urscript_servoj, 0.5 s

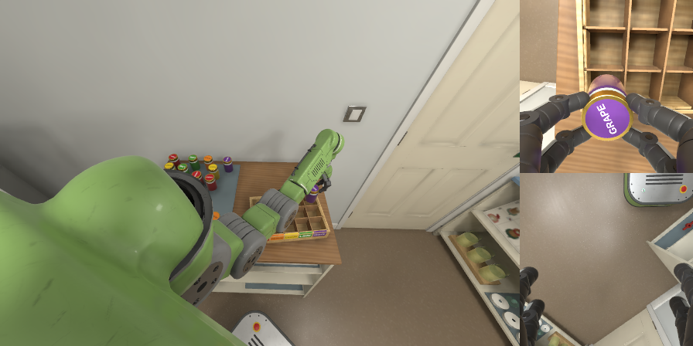R joints 30 -36 89 65 105 165 -15, 379 -370 1065, 0 0 -100, 0 100 0, 126, tips 18 -74 147, 18 74 147, -18 74 147, -18 -74 147. L joints 3 35 21 52 127 138 82, 638 223 1017, -1 0 -100, -73 68 1, 33, tips 19 25 146, 18 -24 146, -18 -21 146, -18 23 146. Torso joints 826. Base. Head 42 47. Camera 94 53 1673, 50 46 -73, 67 -74 0
servoj([0.5283, -0.6285, 1.5565, 1.1370, 1.8296, 2.8797, -0.2701]) # right
rq_move(0) # right
set_thumb([0.018, -0.074, 0.147]) # right
set_index([0.018, 0.074, 0.147]) # right
set_middle([-0.018, 0.074, 0.147]) # right
set_ring([-0.018, -0.074, 0.147]) # right
servoj([0.0450, 0.6091, 0.3674, 0.9076, 2.2160, 2.4165, 1.4243]) # left
rq_move(189) # left
set_thumb([0.019, 0.025, 0.146]) # left
set_index([0.018, -0.024, 0.146]) # left
set_middle([-0.018, -0.021, 0.146]) # left
set_ring([-0.018, 0.023, 0.146]) # left
set_torso([0.826])
set_base([0.000, 0.000, 0.0000])
set_head([0.7326, 0.8214])

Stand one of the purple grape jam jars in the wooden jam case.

servoj([0.5288, -0.6422, 1.5943, 1.1128, 1.8294, 2.8799, -0.2708]) # right
servoj([0.0443, 0.6317, 0.2268, 0.9169, 2.3500, 2.2188, 1.5586]) # left
rq_move(218) # left
set_thumb([0.018, 0.010, 0.141]) # left
set_index([0.018, 0.000, 0.138]) # left
set_middle([-0.018, 0.000, 0.137]) # left
set_ring([-0.018, 0.001, 0.137]) # left
set_torso([0.821])
set_head([0.7304, 0.8213])
